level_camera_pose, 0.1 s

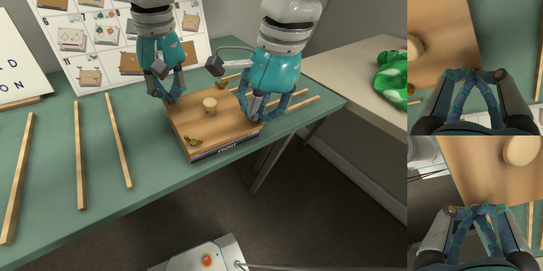R 101 217 233, 0 100 0, 58 0 82, 1, tips 0 -6 119, 10 0 121, 0 9 121, -9 0 121. L -75 217 294, 1 100 1, -55 1 -83, 2, tips 0 7 120, 9 0 121, 0 -8 121, -10 0 122. Base. Head -20 50. Camera 1076, 0 77 64, 100 0 0
R525554308500600500558500582001t500500500i500500500m500500500r500500500 L481554324501600501445501417002t500500500i500500500m500500500r500500500 B500500500 E500500

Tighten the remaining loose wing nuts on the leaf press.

R526555308500600500562500578000t500503498i488500493m500489494r512500493 L481554324500600501444501417000t500495497i488500493m500510494r512500493
